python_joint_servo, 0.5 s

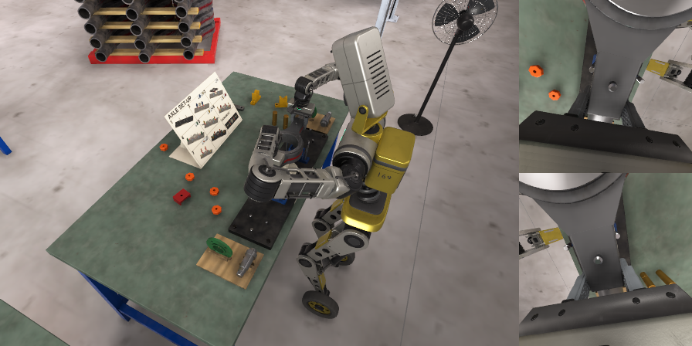R joints 90 54 -81 128 -85 98 -16, 340 -182 1011, 0 -1 -100, 100 0 0, 48. L joints 121 46 -116 127 -74 75 -16, 340 159 1010, 0 0 -100, -100 0 0, 48. Torso joints 426. Base. Camera 12 930 1933, 29 -61 -74, -90 -43 1
right.servo_j([1.566, 0.937, -1.407, 2.230, -1.481, 1.702, -0.271])
right.gripper.move(0.048)
left.servo_j([2.120, 0.800, -2.032, 2.215, -1.300, 1.311, -0.280])
left.gripper.move(0.048)
torso.move(0.426)
base.move(0.000, 0.000, 0.000)

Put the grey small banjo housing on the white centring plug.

right.servo_j([1.419, 0.948, -1.500, 2.307, -1.673, 1.589, -0.214])
right.gripper.move(0.038)
left.servo_j([1.994, 0.811, -2.137, 2.296, -1.513, 1.198, -0.183])
left.gripper.move(0.038)
